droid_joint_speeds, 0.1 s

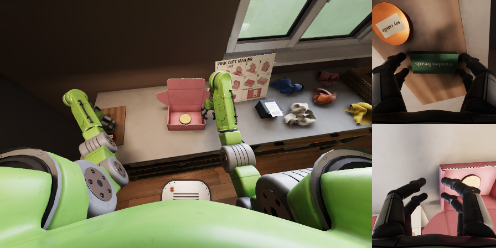R joints -8 -11 77 48 119 149 37, 508 -141 132, 0 0 -100, 1 100 0, 30, tips 19 -23 146, 18 23 146, -18 23 146, -18 -23 146. L joints 39 24 29 45 42 -123 -99, 498 531 35, -1 0 -100, 22 98 0, 113, tips 18 65 146, 18 -64 147, -18 -64 147, -18 64 147. Torso joints 714. Base. Head 0 60. Camera 100 2 744, 50 0 -87, 0 -100 0

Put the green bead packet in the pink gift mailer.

[0.00, 0.00, 0.00, 0.00, 0.00, 0.00, 0.00, 0.76, 0.000, 0.000, 0.000, 0.000, 0.000, 0.000, 0.000, 0.000, 0.000, 0.000, 0.000, 0.000, 0.00, 0.01, -0.07, 0.00, -0.06, 0.11, -0.06, 0.10, 0.000, 0.000, 0.000, 0.000, 0.000, 0.000, 0.000, 0.000, 0.000, 0.000, 0.000, 0.000, 0.000, 0.000, 0.000, 0.00, 0.00, 0.00]
